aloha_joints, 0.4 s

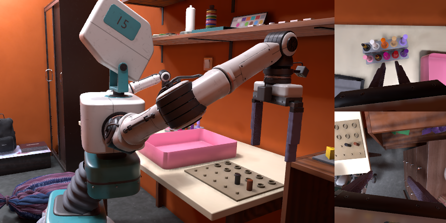R joints 155 64 -129 82 -68 115 -167, 390 -470 246, 0 0 -100, 0 -100 0, 128. L joints 105 78 -84 82 80 -91 27, 503 577 136, 36 15 -92, 42 -91 1, 35. Torso joints 217. Base. Camera -87 -1075 463, 30 94 -17, 95 -30 2
[1.835, 1.362, -1.462, 1.438, 1.398, -1.581, 0.477, 0.27, 2.712, 1.119, -2.258, 1.429, -1.185, 2.006, -2.910, 1.00, 0.217, 0.000, 0.000, 0.000]

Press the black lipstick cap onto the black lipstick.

[1.884, 1.354, -1.521, 1.731, 1.449, -1.568, 0.673, 0.27, 2.713, 1.119, -2.258, 1.429, -1.185, 2.006, -2.910, 1.00, 0.217, 0.000, 0.000, 0.000]
